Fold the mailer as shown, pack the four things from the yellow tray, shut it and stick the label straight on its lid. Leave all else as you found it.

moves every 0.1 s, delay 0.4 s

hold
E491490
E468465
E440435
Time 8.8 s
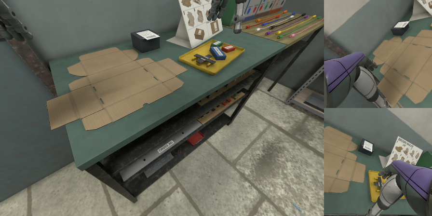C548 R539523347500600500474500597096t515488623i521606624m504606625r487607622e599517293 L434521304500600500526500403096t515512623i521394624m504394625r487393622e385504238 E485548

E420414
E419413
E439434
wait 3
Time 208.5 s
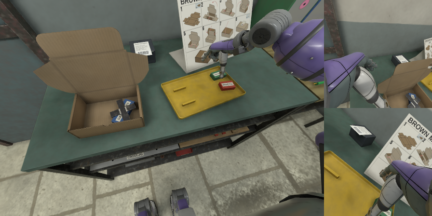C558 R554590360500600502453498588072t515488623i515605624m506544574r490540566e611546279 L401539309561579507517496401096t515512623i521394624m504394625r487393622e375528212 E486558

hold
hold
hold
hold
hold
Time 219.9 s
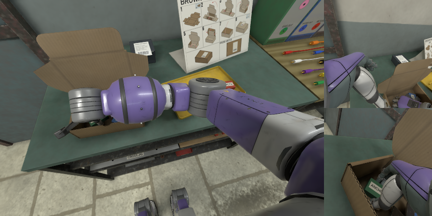C558 R436607306499600501433499574044t515518624i521576625m504577625r488577621e528568302 L401539309561579507517496401096t515512623i521394624m504394625r487393622e375528212 E486558

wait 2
Rt499500500
R500498500t500501500
R500489500
R500477500t500502500
R499462500t500502500
R501450500t500501500i500501500m500501500r500501500e492477511
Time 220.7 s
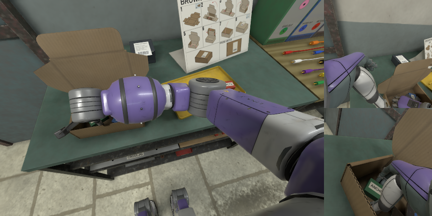C558 R436607306499600501433499574054t515511624i521580625m504580625r488580621e528568302 L401539309561579507517496401096t515512623i521394624m504394625r487393622e375528212 E486558

R508447499500502500500e496475512
R519454497501503500500
R535472497501505500500
R548493498501507499500e536492512
R554505504500508500500e547494511
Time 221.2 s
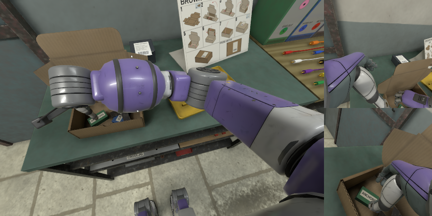C558 R437590306499600501433499574053t515513624i521580625m504580625r488581621e526562305 L401539309561579507517496401096t515512623i521394624m504394625r487393622e375528212 E486558

R555507510499509500500e551499506
R555508515498509500500
R553506518498509500500
R554507520497509500500
R553506522497508500500e556496489
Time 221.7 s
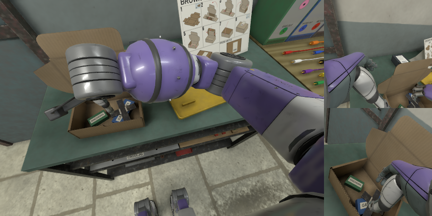C558 R458582306498600502442497581053t515513624i521581625m504580625r488581621e538556311 L401539309561579507517496401096t515512623i521394624m504394625r487393622e375528212 E486558

R552506523497508500500e556493486
R552506523497508500500e554491482
R552506522497509500500e551492478
R552505523497509500500e548493475
R552506523498508500500e545490473
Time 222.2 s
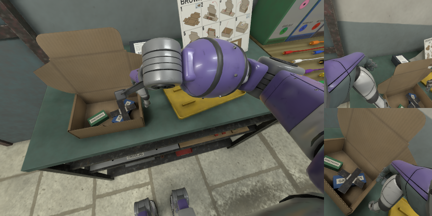C558 R485585316498600499455500589053t515513624i521581625m504580625r488581621e566557308 L401539309561579507517496401096t515512623i521394624m504394625r487393622e375528212 E486558

R552506523498507500500
R553505522499507500500
R553504521499507500500
R553504520500507499500
R552504520501506499500
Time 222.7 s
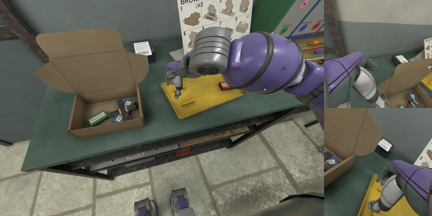C558 R511588328497600494468504595053t515513624i521581625m504580625r488581621e592553297 L401539309561579507517496401096t515512623i521394624m504394625r487393622e375528212 E486558

R553504520502505499500
R553503519502504499500
R554502518503504498500
R553502517503503498500
R554503517504503498500
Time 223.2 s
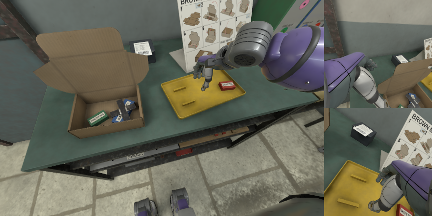C558 R538590338497600494479505598053t515513624i521581625m504580625r488581621e610543282 L401539309561579507517496401096t515512623i521394624m504394625r487393622e375528212 E486558

R549502516504503498500
R532501510
R513501504
hold
hold
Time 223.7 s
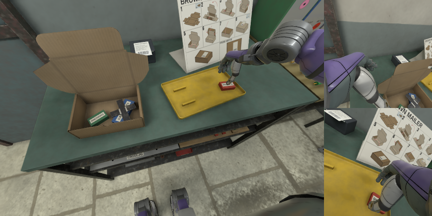C558 R566591348499600500485500599053t515513624i521581625m504580625r488581621e619532269 L401539309561579507517496401096t515512623i521394624m504394625r487393622e375528212 E486558

hold
hold
R499514499
R498527499
R499533499500499500500
R500528500
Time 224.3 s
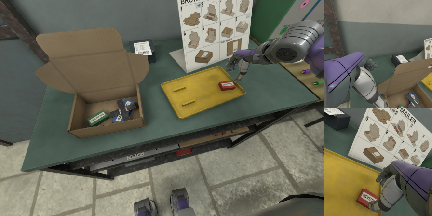C558 R571591350500600501486499599053t515513624i521581625m504580625r488581621e620529266 L401539309561579507517496401096t515512623i521394624m504394625r487393622e375528212 E486558

R500522500500500500500
R499516500
R500508500
R500503500
hold
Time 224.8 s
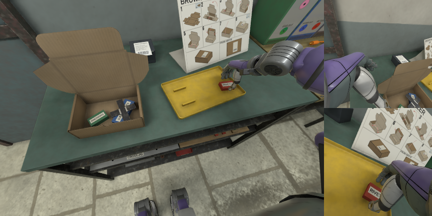C558 R571604349500600501485499599053t515513624i521581625m504580625r488581621e619533268 L401539309561579507517496401096t515512623i521394624m504394625r487393622e375528212 E486558

Rt500503500i500497500m500498500r500497500
Rt500505500i500495500m500495500r500495500
Rt500505500i500495500
Ri500499500m501500500
Rt500508499i500496500m500499500
Rt500501500i500499500
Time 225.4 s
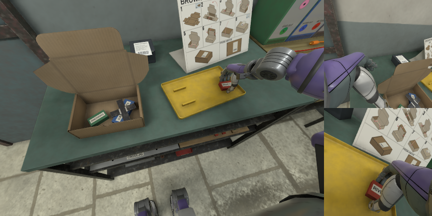C558 R571607349500600501486499599050t515514624i521579625m504579625r488579621e619535269 L401539309561579507517496401096t515512623i521394624m504394625r487393622e375528212 E486558

Rt500505500i500496500m500497500r500495500
Rt501509499i500494499m500497500
R500499500t501512498i500493499m500497500r500496500
R500494500r500498500
R500488500t500513497i500491498m500495499
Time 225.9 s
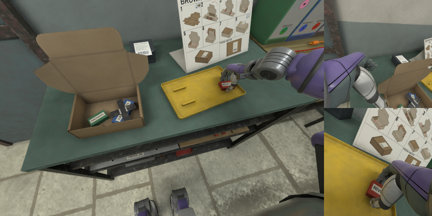C558 R571607349500600501486499599040t515520624i521575625m504576625r488576621e619535269 L401539309561579507517496401096t515512623i521394624m504394625r487393622e375528212 E486558

R500480500r500497499
R500474500
R500470500t500513497i500491499
R500471500r500498500
R500481500
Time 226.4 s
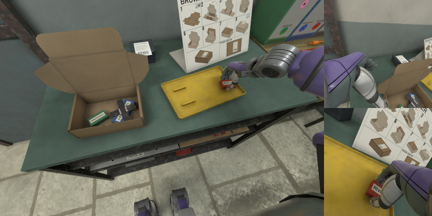C558 R571604349500600501485499599036t516522624i521573625m504573625r487573622e619534268 L401539309561579507517496401096t515512623i521394624m504394625r487393622e375528212 E486558

hold
hold
hold
hold
R478499494500493500500
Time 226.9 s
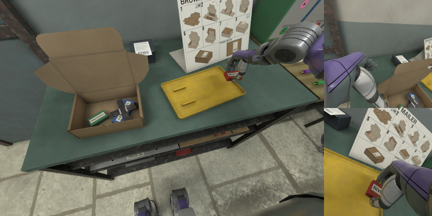C558 R571592349500600501486499599036t516522624i521572625m504573625r487572622e620529266 L401539309561579507517496401096t515512623i521394624m504394625r487393622e375528212 E486558

R456498487499487500500
R443497484499483499500e491514519
R443496484499483499500e489516521
R444495483499484499500
R445497481499485500500
R445495482500486500500
R445494481500488500500
